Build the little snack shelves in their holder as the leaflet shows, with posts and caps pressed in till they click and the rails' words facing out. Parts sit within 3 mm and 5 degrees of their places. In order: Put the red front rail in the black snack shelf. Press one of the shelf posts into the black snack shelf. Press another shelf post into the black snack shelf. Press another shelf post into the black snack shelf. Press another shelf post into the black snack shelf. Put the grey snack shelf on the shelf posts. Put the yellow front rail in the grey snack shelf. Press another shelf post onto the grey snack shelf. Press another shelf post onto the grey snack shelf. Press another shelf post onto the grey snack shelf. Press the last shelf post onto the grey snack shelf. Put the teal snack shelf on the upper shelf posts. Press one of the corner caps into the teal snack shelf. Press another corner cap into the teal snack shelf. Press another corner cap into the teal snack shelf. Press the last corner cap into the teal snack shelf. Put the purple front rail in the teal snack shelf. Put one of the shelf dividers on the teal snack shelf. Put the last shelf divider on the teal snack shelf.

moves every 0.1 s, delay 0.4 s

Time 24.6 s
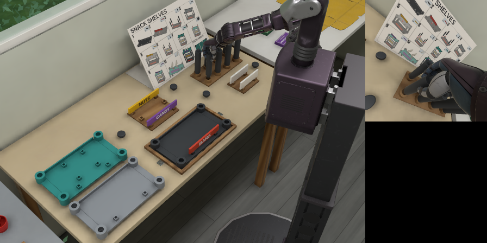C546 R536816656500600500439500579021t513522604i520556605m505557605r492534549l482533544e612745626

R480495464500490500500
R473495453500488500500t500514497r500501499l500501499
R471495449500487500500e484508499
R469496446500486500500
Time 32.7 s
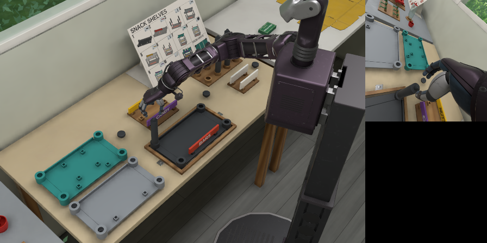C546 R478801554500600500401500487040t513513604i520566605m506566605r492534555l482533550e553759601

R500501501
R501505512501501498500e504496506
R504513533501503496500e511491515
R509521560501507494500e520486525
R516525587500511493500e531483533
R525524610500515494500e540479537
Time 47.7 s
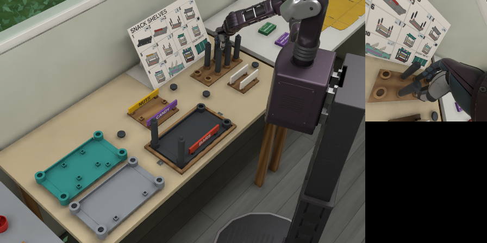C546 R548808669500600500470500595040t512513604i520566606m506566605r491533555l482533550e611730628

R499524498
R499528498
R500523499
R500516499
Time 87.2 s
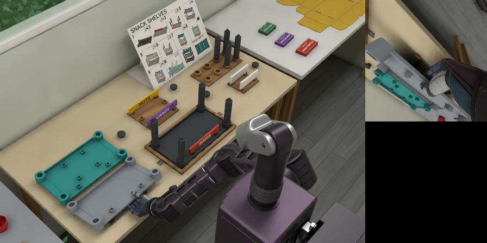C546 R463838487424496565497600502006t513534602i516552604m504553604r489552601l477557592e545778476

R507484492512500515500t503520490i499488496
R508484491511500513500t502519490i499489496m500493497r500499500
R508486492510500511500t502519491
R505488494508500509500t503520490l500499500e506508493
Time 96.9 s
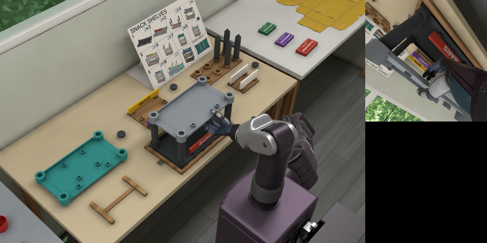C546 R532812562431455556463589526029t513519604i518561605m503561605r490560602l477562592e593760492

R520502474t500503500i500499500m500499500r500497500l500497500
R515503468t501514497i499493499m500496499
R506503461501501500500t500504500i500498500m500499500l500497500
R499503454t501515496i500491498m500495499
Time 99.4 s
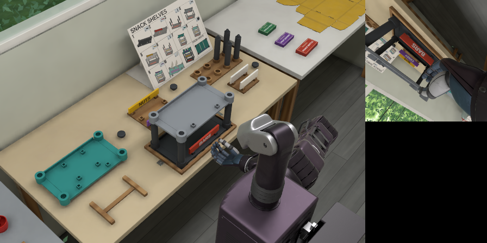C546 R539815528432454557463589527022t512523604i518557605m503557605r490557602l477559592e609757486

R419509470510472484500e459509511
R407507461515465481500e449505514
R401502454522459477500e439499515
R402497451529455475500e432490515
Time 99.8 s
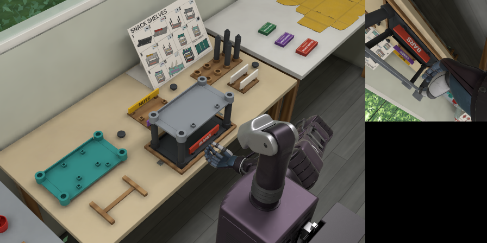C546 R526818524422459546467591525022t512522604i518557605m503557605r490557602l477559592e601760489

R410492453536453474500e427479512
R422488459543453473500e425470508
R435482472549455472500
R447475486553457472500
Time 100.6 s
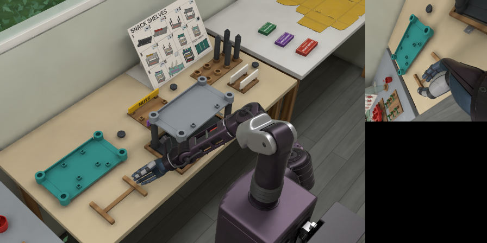C546 R460818491427533441475568569022t512522604i518557605m503557605r490557602l477559592e549746496

R487453523537488483500
R491462517527492488500
R495476510516496493500
R498489504507499497500
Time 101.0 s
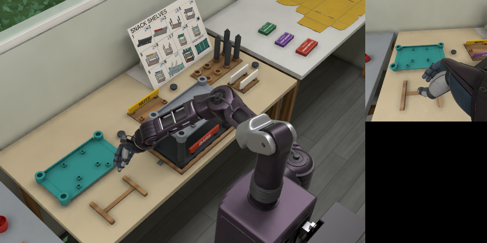C546 R449804499469587463458523588022t512522604i518557605m503557605r490557602l477559592e531726489

hold
R500500499500500500500
R500500498
hold
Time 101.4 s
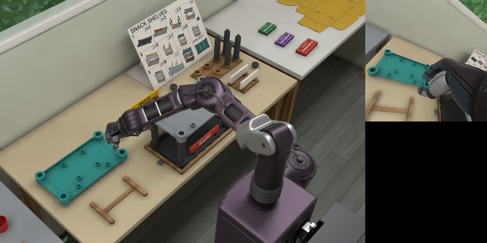C546 R447791506486599491450500587022t512522604i518557605m503557605r490557602l477559592e526718485

B500499500
B501496502
B502490504
B503484506
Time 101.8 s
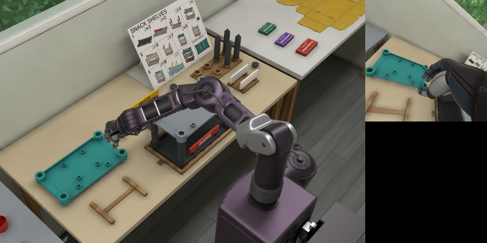C546 R447791506486599492450500587022t512522604i518557605m503557605r490557602l477559592e526718485

B504478507
B506472509
B507467511
B508462513
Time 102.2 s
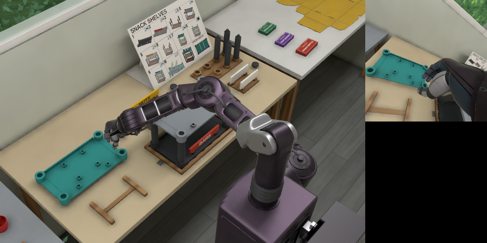C546 R447791507486599492450500587022t512522604i518557605m503557605r490557602l477559592e527718488

B509458515
B510454517
B511449518
B512445519
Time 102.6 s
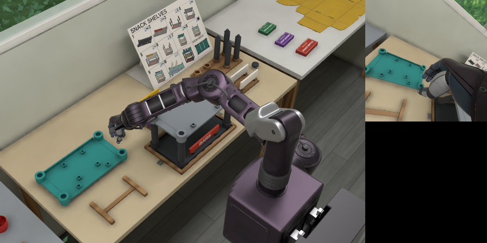C546 R450791515486599491447500585022t512522604i518557605m503557605r490557602l477559592e531718498

B513442520
B514438522
B514436523
B514434524
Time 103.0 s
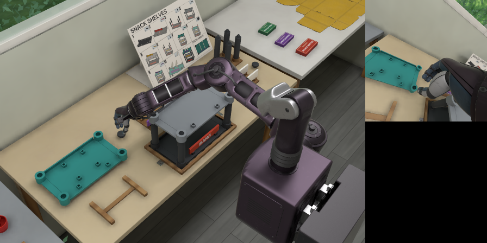C546 R454791526487599491443500582022t512522604i518557605m503557605r490557602l477559592e536718514

B515432524
B515431524
B515431524
B515431525
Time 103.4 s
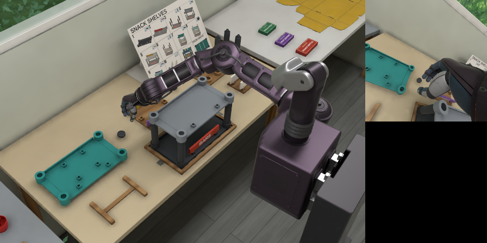C546 R459791542487599490438500579022t512522604i518557605m503557605r490557602l477559592e541718536

B516430525
B515432524
B515431524
B514434523
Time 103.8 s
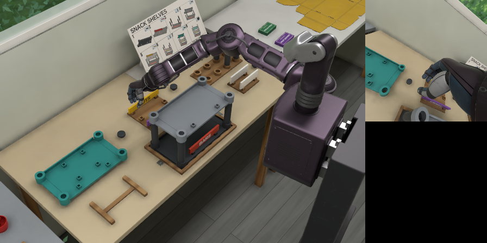C546 R464791560488599489433500574022t512522604i518557605m503557605r490557602l477559592e546718560

B514436522
B513439521
B513442521
B512446520
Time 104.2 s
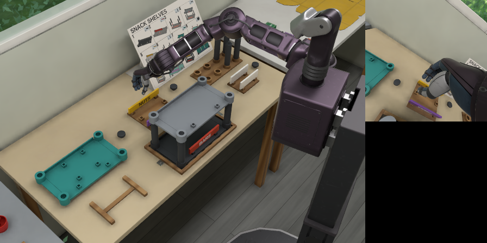C546 R467791578489599488428500569022t512522604i518557605m503557605r490557602l477559592e549718583

B511449518
B510453516
B509458515
B508463513
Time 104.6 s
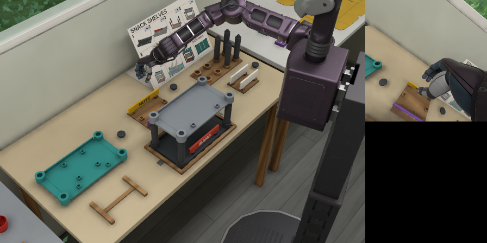C546 R468791594489599487424500565022t512522604i518557605m503557605r490557602l477559592e550718603

B507468511
B505474509
B504479508
B503484506
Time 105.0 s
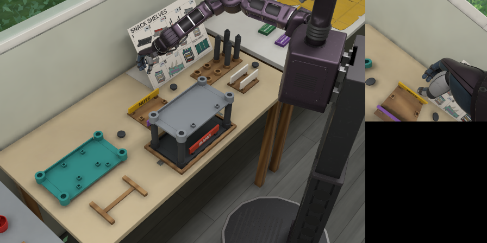C546 R469791606490599487421500561022t512522604i518557605m503557605r490557602l477559592e550718618

B502490503
hold
hold
R501499498
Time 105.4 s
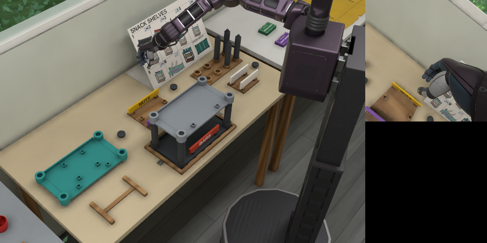C546 R469791612490599487419500559022t512522604i518557605m503557605r490557602l477559592e550718626

hold
hold
R501500500
R501504499e500504500
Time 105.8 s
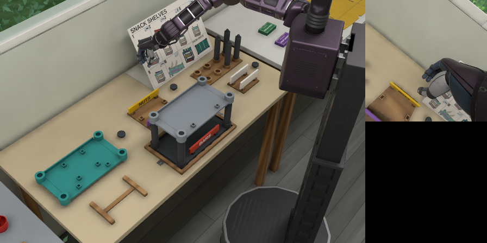C546 R469791613490599487419500559022t512522604i518557605m503557605r490557602l477559592e550718627

R501510498e500511500
R500519498e500520499
R500525498e499526499
R500529499e499528499
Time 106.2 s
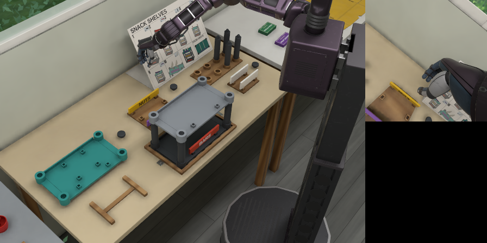C546 R469791614490599487419500559022t512522604i518557605m503557605r490557602l477559592e550718627

R501526499e500525500
R501524499e500524500
R501521498e500522500
R501520498e500521500
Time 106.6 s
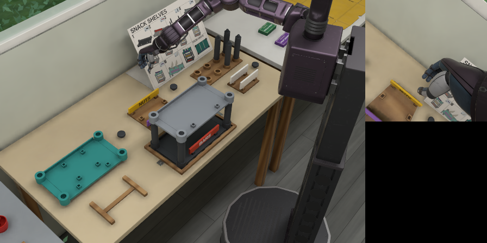C546 R469799613491599487419500559022t512522604i518557605m503557605r490557602l477559592e550727627

R501518499e500519500
R500520499e500522500
R500520499e500522500
R501515499e501518501
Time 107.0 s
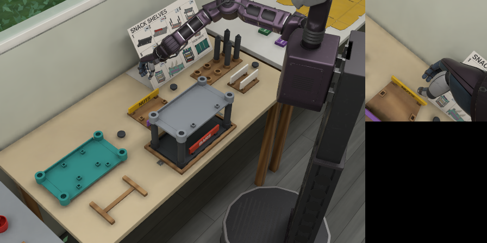C546 R469809613490599487419500559022t512522604i518557605m503557605r490557602l477559592e550736627

R501506499
hold
hold
hold
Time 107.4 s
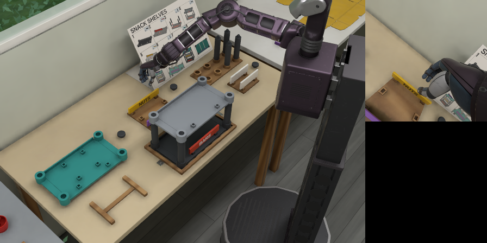C546 R469817613491599487419500559022t512522604i518557605m503557605r490557602l477559592e550744627

hold
R497504499
R493509500e497516497
R491519501500501500500e496530497
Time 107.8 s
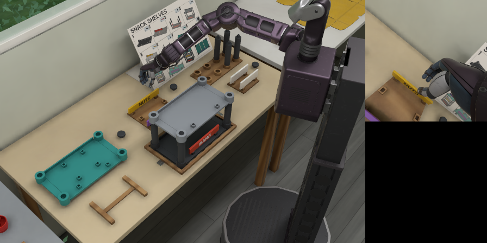C546 R469818613490599487419500559022t512522604i518557605m503557605r490557602l477559592e550744627

R491528503500502500500
R494531503e499536495
R496527501e498532494
R499519501501501501500e499523496
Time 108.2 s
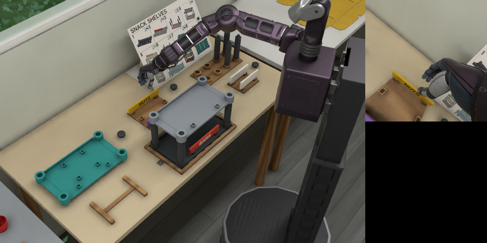C546 R467821614491599486419500559022t512522604i518557605m503557605r490557602l477559592e549750626

R499513499
R500507499
R500503499
R501502499
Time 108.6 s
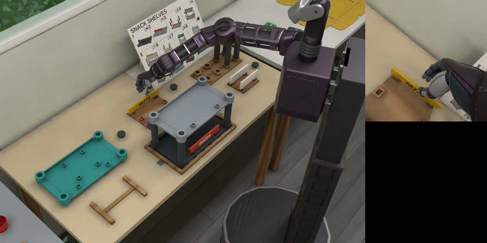C546 R465832615491599487420500560022t512522604i518557605m503557605r490557602l477559592e548762624

hold
hold
hold
hold
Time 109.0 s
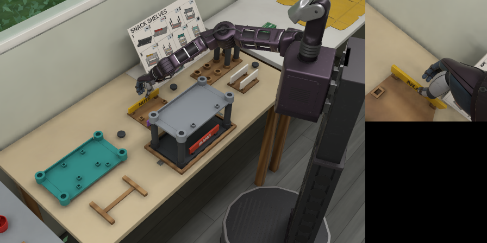C546 R464834615490599487420500561022t512522604i518557605m503557605r490557602l477559592e548764623

hold
R501499498
R502499498
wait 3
R500503499
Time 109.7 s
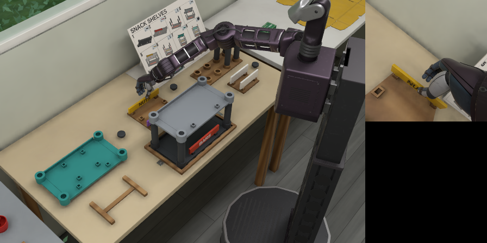C546 R465834615490599487420500561022t512522604i518557605m503557605r490557602l477559592e548764623

R501508499
R501515498
R501519498
R500518499500500500500
R501513500
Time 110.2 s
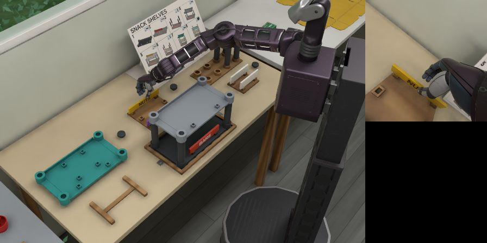C546 R465835615490599487420500561022t512522604i518557605m503557605r490557602l477559592e548765623

R501506499
hold
hold
Rt500505500i500496500m500495500r500495500l500495500
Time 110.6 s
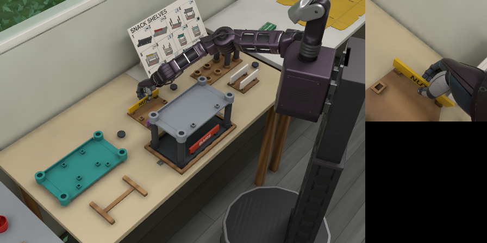C546 R465842615490599487421500561022t512522604i518557605m503557605r490557602l477559592e548770620

hold
Rt500505500i500496500m500495500r500495500l500495500
Rt500505500i500496500m500495500r500495500l500495500
Rt500504500i500496500m500495500r500495500l500495500
Rt500504500i500495500m500495500r500495500l500495500
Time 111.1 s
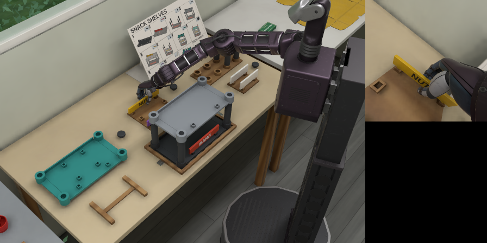C546 R465843615490599487421500561018t512524605i518555605m503555605r490555602l477556592e548770620

Rt500505500i500495500m500495500r500495500l500495500
Rt500501500i500498500m500499500r500495500l500495500
Rt501505498i500498499m500499499
Rt501510496i500496498m500498498r500498499
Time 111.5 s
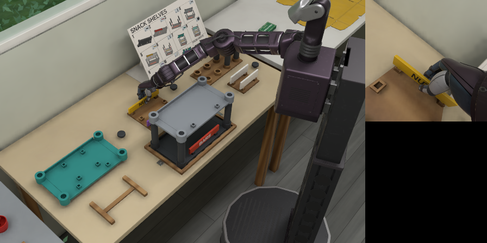C546 R465843615490599487420500561007t512530605i518550605m503549605r490549602l477550592e548770620

Rt501514495i500495498m500497498r500498499
R501495499t501512495
R501490499t501512496i499494498m500496499l500499500
R500488499
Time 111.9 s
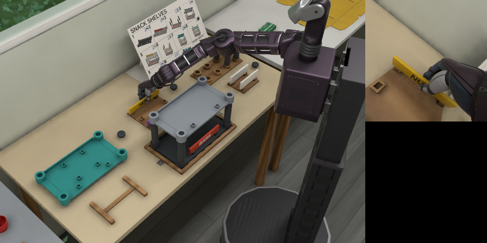C546 R465843615490599487420500561005t513530605i518548605m503548606r490545603l477545592e548770620

R500491498
R501494498r500497499
R501495499
hold
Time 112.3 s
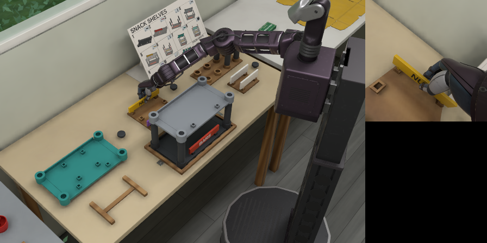C546 R465841615490599487420500561004t513531604i518548605m503547605r489546603l477545592e548768621

hold
hold
R501492499
R501484498
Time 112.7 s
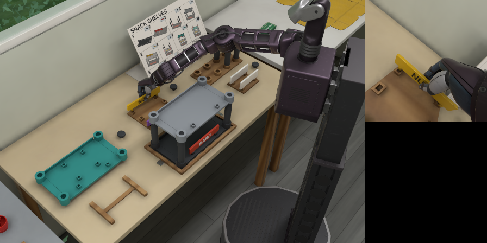C546 R465839615490599487420500561004t513532604i517549605m503547605r489544602l477544592e548767622

R503472496t499512496
R506463492
R511455486500499500500
R516452480
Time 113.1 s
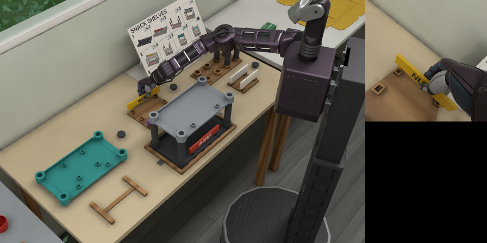C546 R465836615490599487421500561004t513532604i517549605m503547605r489544602l477544592e548765623

R522453475500499500500
R526456471500499500500
R530461467
R533465464500499500500
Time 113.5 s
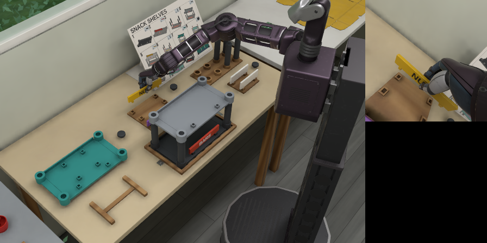C546 R469820610490599487420499560004t513532604i517549605m503547606r489544602l477544592e550753628

R535470462501498500500
R537474461e504474496
R538478461500498500500e503469489
R540481461500498500500e502465483
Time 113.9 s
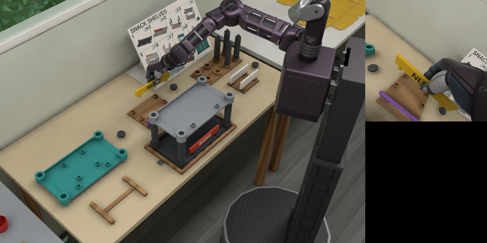C546 R479805599489599487420499559004t513532604i517549605m503547606r489544602l477544592e553740632

R542485460e502462476
R544488460501499499500e501467475
R545492461501498500500t498511496m501497498r501498499e500471470
R545495462e501471466
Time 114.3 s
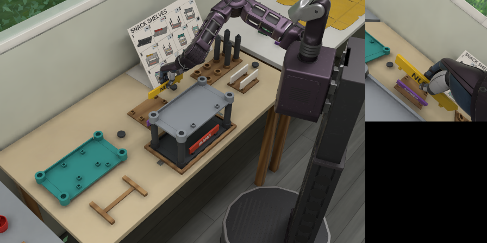C546 R494796584488598487418497557004t513532604i517549605m503547606r489544602l477544592e555729628

R545500464500498500500e502470459
R544504466e498483463
R538507472501499500500e494497473
R529510480501499500500e489511484
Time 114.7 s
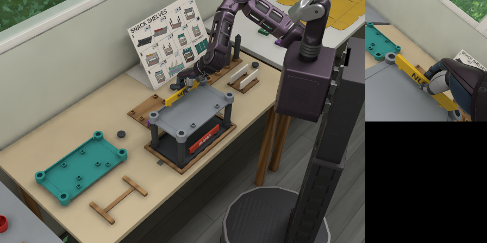C546 R511792570487598488417496556004t512532604i517549605m503547605r490544602l477544592e555716617

R517510488e489515493
R508509494e491514499
R503507497500499499500e494511501
R502505498e496507502
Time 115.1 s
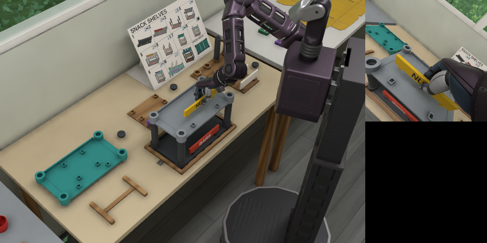C546 R525795559487599489416495554004t512532604i517549605m504547605r490544602l477544592e553713606

R501502499
hold
hold
hold
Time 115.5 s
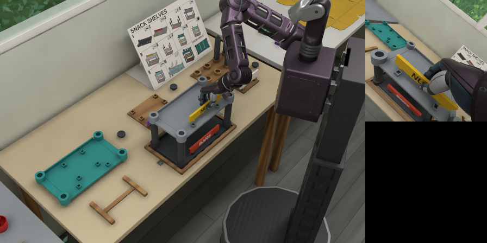C546 R527797558488599489416496553004t512532604i517549605m504547605r490544602l477544592e551718606

R500500499
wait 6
R500500500
hold
hold
R501500499
hold
R501502499
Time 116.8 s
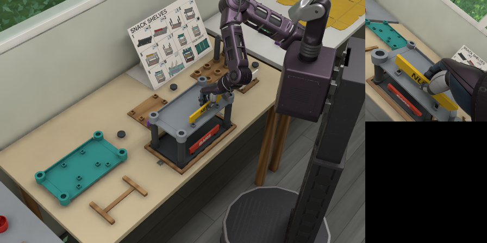C546 R527798558488599489416496553004t512532604i517549605m504547605r490544602l477544592e550718606

R501504499499500500500
R501506499
R501506499
R501506499
R501506499
R500507500
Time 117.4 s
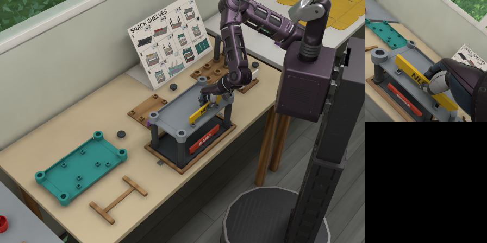C546 R528799558488599488416496553004t512532604i517549605m504547605r490544602l477544592e550719606

R500508500
R500507499
R501504499
hold
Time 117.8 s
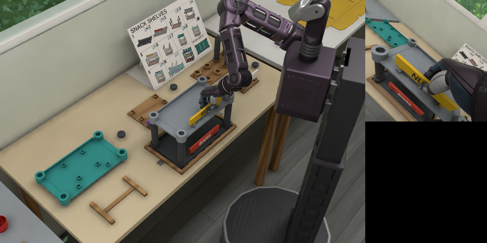C546 R528802558488599488416496553004t512532604i517549605m504547605r490544602l477544592e549721605

hold
hold
Rt499505498i500496499m500499500r500499500
Rt500501500i500500501m500500501r500500501
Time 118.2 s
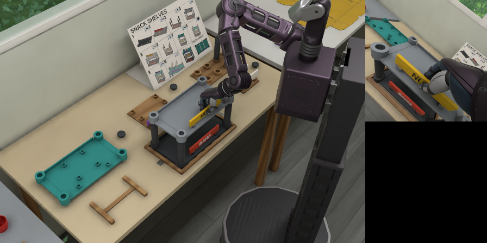C546 R528804558488598488416496554004t513531604i517549606m504547605r490545602l477544592e548723605

Rt500498500i500502500m500502500r500502500l500502500
Rt500496500i500504499m500504499r500504500l500505500
Rt500494500i500506499m500507499r500508500l500511500
R500500499m500505500r500508500
Ri500502500l500507500
Ri500499500
R500497499
R501491499
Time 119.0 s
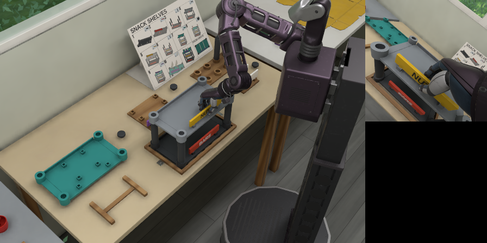C546 R528804558488599488416496554014t513527605i517554605m504552605r490550603l477551592e548723605

R501486499
R501484500
R500488500
R500493499
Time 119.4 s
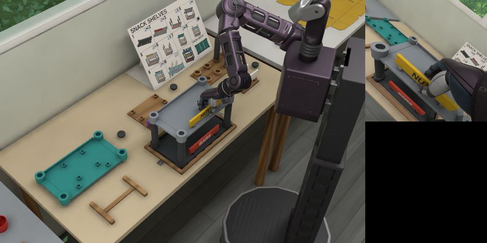C546 R528803558488599488416496553017t513525605i517554605m504554605r490554603l477556592e548722605

R500498499
hold
hold
Rt500499500i501502501m500501500
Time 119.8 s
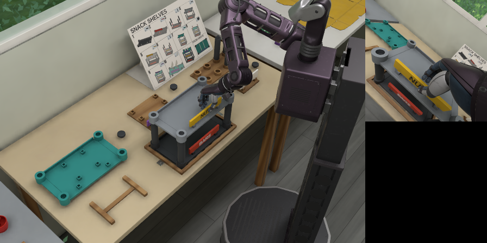C546 R528798558488598488416496553017t513525605i517554605m504554605r490554603l477556592e550719606

Rt499492501i501510502m500506501r500497498l500499500
Rt499480502i501520502m500518503r501484486l503490495
Rt500471499i502529499m501527501r502480471l506477481
Rt501473497m502529499r502484459l505479468
Ri501515497r501495469l502489466
